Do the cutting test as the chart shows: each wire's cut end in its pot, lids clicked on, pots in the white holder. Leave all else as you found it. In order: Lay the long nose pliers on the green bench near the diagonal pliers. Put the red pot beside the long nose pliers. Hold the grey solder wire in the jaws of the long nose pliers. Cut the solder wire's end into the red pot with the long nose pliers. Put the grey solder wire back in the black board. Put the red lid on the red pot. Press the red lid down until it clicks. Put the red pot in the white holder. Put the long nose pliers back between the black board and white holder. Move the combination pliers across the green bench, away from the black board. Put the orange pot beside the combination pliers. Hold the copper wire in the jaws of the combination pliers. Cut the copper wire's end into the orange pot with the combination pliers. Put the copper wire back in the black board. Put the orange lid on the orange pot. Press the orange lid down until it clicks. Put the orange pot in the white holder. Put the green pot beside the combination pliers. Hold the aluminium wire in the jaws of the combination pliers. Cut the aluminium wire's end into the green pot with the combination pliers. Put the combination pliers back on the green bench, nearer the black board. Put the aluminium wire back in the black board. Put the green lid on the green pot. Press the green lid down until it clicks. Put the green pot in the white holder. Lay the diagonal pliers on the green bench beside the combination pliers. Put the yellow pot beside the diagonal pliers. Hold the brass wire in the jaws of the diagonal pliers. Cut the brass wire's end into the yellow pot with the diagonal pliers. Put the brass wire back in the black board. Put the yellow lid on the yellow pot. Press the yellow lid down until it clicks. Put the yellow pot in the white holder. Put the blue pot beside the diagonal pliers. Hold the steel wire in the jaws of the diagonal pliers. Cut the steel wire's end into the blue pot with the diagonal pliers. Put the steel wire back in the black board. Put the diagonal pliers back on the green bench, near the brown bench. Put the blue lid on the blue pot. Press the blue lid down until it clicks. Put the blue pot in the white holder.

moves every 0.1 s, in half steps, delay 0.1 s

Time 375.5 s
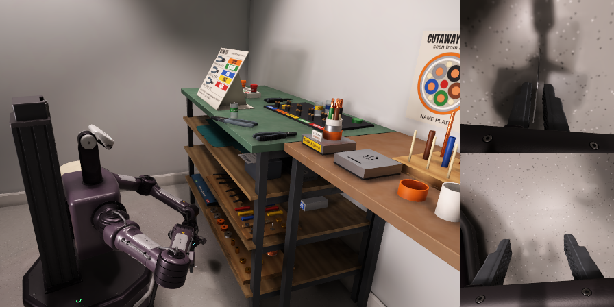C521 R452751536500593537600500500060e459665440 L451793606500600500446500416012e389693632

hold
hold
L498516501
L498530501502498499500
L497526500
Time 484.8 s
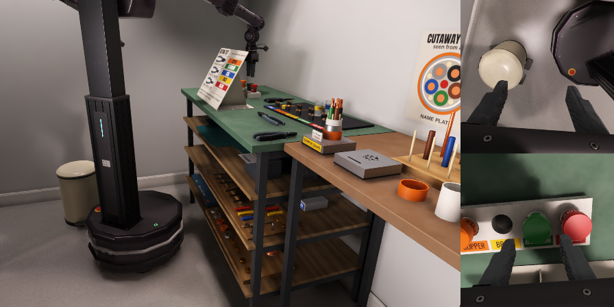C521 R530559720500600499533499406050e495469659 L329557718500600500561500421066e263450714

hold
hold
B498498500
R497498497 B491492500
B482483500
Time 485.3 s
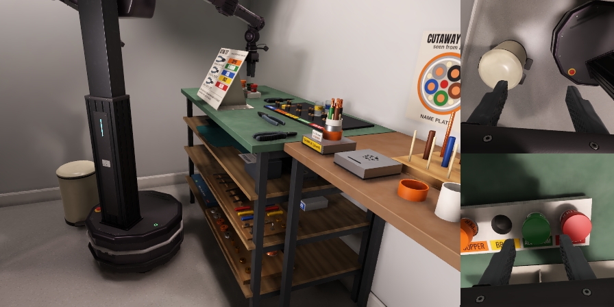C521 R530559720500600499533499406050e495469658 L329557718500600500561500421066e264450714

R501498489501500502500 B473474501
B465467501
B459462500
B456459500
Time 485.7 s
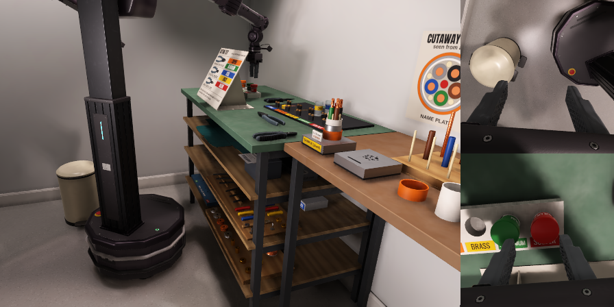C521 R535559706500600499533499406050e501469644 L334557704500600500561500421066e269449699

B455458501
B456459501
B459462501
B464466500
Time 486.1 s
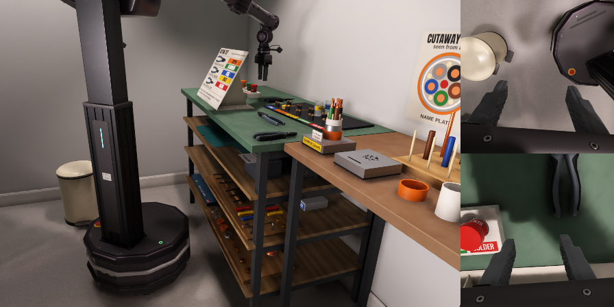C521 R545559680500600500534500406050e510469620 L344557677500600500561500421066e278450674

B470472500
B478479500
B487488500
hold
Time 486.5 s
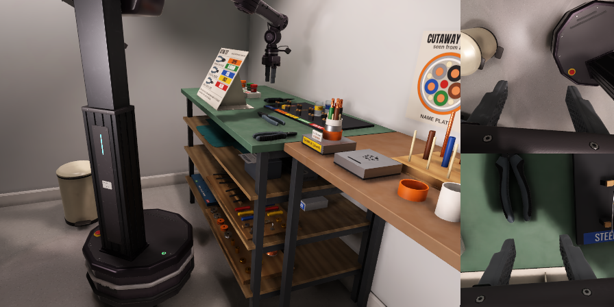C521 R552559662499600500534500406050e516469603 L351557660500600501561501421066e285450656

hold
hold
hold
hold
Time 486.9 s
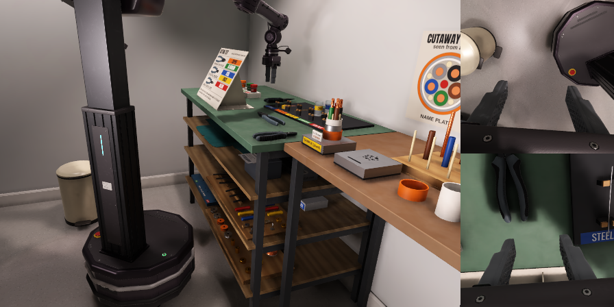C521 R552559663500600499534499406050e517469602 L350557660500600500561500421066e285450655

hold
hold
hold
hold
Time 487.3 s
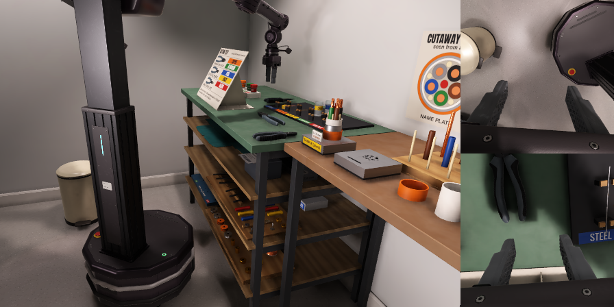C521 R552559661500600500534500406050e517469600 L351557659500600501561500421066e285450655

hold
R505490466500500500510
R517482430
R525478410 L499498493
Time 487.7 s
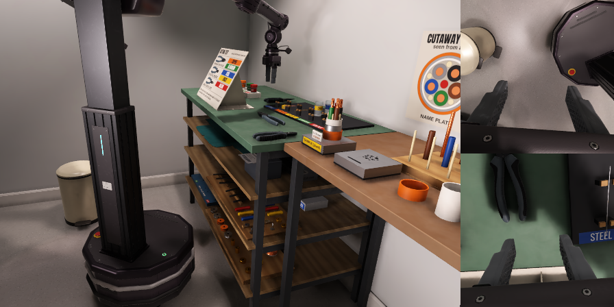C521 R553559660500600499534499406050e518469598 L350557660500600500561500421066e285450655

R526476401500502500500
R522476397500502500500
R515480398
R508482398
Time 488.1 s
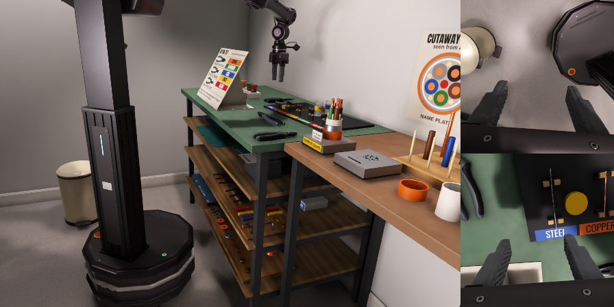C521 R559554638500600500533500406060e524465577 L351557658500600500561500421066e285450655

R498486396500502500500
R488490394
R481492395
R474496396
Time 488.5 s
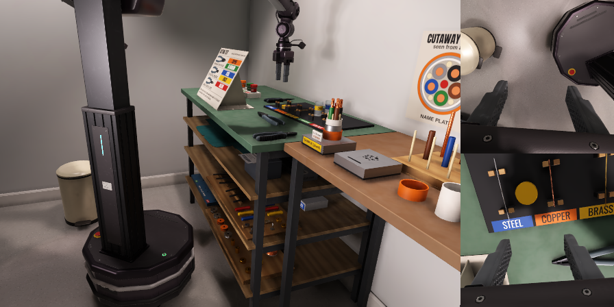C521 R559551616500600499532499405060e525454556 L351557659500600500561500421066e285450655

R468498398
R464500399
R464500399501502502500e476420463
R464498399
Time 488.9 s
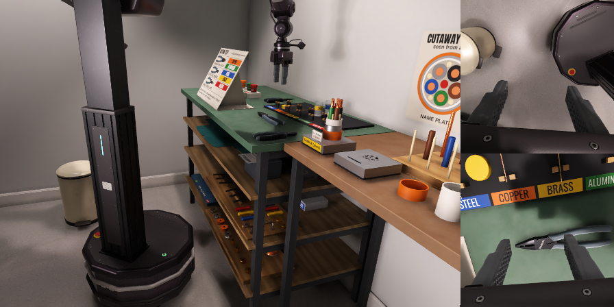C521 R553551593500600499532499405060e522434544 L351557659500600500561500421066e285450655

R466498400
R467500397
R466500400500502500500
R466500400
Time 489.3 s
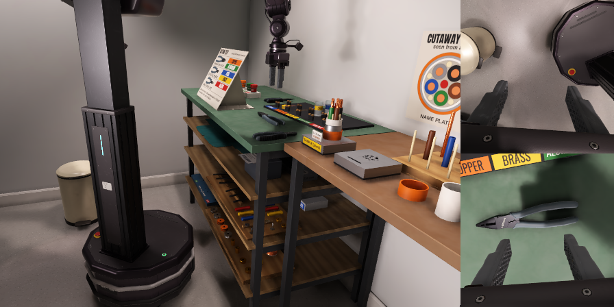C521 R546551571500600500531500405060e516420538 L351557659500600500561500421066e285450655

R466502400
R468502398
R469504397
R472508397
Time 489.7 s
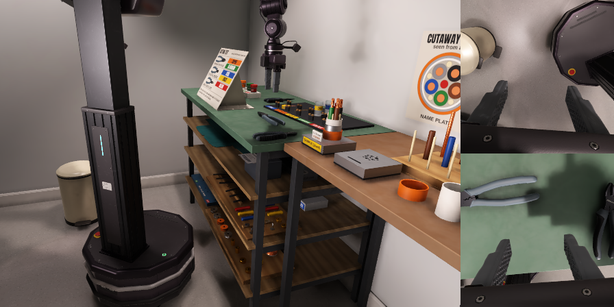C521 R539552549500600500530500405060e512412536 L351557659500600500561500421066e285450655

R475510397500502500500
R477510396
R478512400
R481512413
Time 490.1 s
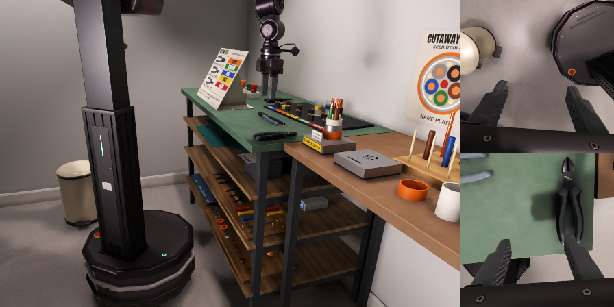C521 R533554526499600500529500404060e511412535 L351557659500600500561500421066e285450655

R487510432499502498500
R491506462
R495502488
hold
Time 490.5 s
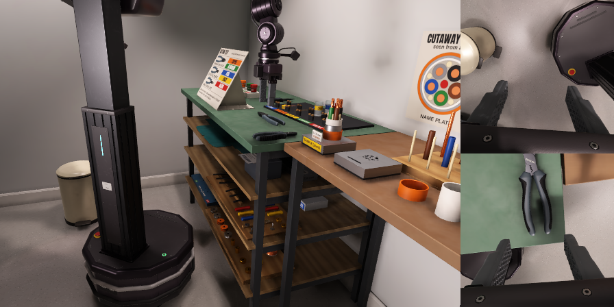C521 R531556511500600500529500404060e512416534 L351557659500600500561500421066e285450655

hold
R499498498
R502502499
R514522504502498499500
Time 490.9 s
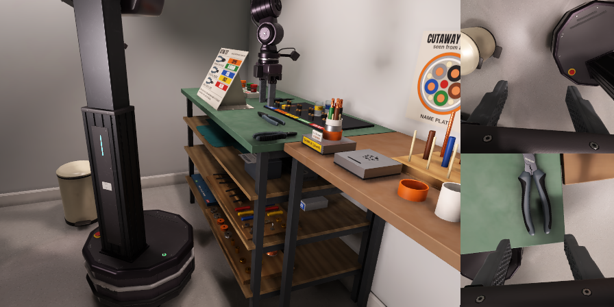C521 R531556511500600500529500404060e512416534 L351557659500600500561500421066e285450655

R529546509502496499500
R540564513500496500500
R544572515500496500500
R539568514
